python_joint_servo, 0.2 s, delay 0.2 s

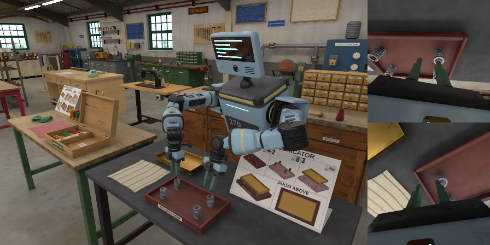R joints 113 9 -106 73 -83 76 -119, 546 -23 95, 0 0 -100, -3 100 0, 34. L joints 119 43 -113 116 -111 67 -99, 490 186 98, 31 -1 -95, -3 100 -1, 34. Torso joints 452. Base. Camera 1109 954 742, -51 -80 -32, -84 54 -2
right.servo_j([1.976, 0.157, -1.845, 1.270, -1.455, 1.323, -2.075])
right.gripper.move(0.034)
left.servo_j([2.072, 0.743, -1.965, 2.026, -1.940, 1.174, -1.729])
left.gripper.move(0.034)
torso.move(0.452)
base.move(0.000, 0.000, 0.000)

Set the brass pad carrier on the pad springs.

right.servo_j([2.029, 0.468, -1.903, 1.619, -1.498, 1.274, -2.108])
left.servo_j([2.045, 0.496, -1.915, 2.031, -1.839, 1.270, -1.447])
